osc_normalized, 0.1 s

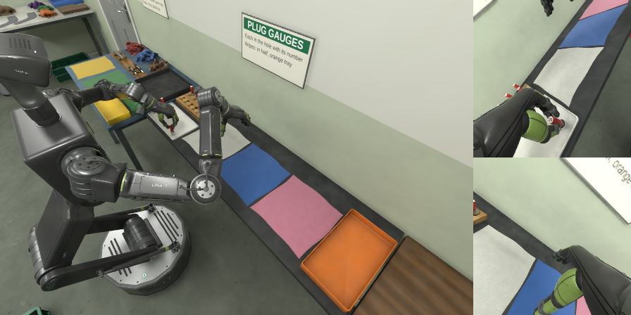R 555 -213 178, 0 0 -100, 100 0 0, 96, tips 15 -12 123, 21 106 124, 4 106 125, -13 107 122, -28 104 102. L 405 100 68, 0 0 -100, -89 46 0, 10, tips 15 -33 125, 24 -57 126, 6 -58 126, -10 -40 66, -22 -39 60. Base. Camera 123 -766 794, 41 51 -75, 77 -64 -1

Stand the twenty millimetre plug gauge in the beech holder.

[0.000, 0.000, 0.000, 0.000, 0.000, 0.000, -1.00, 0.000, 0.000, 0.000, 0.000, 0.000, 0.000, 0.000, 0.000, 0.000, 0.000, 0.000, 0.000, 0.000, 0.000, 0.000, 0.000, 0.000, 0.000, 0.000, 0.000, 0.000, 1.00, 0.000, 0.000, 0.000, 0.000, 0.000, 0.000, 0.000, 0.013, -0.002, 0.000, 0.000, 0.000, 0.000, 0.000, 0.000, 0.000, 0.000, 0.000]
